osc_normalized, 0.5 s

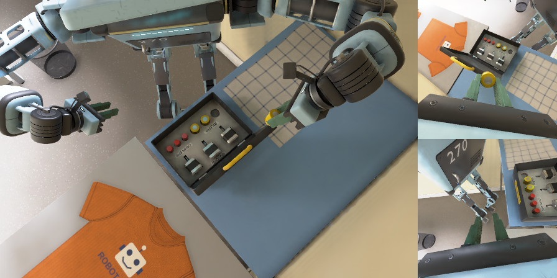R 332 -189 985, -49 49 -72, 70 71 1, 25. L 478 266 1151, -5 -53 -85, -79 54 -29, 28. Base. Camera 751 135 1829, -33 -4 -94, 8 99 -7

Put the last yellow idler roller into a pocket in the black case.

[0.000, 0.000, 0.000, 0.000, 0.000, 0.000, 0.55, -0.342, -0.296, -0.469, 0.186, -0.054, -0.707, 1.00, 0.000, 0.000, 0.000]
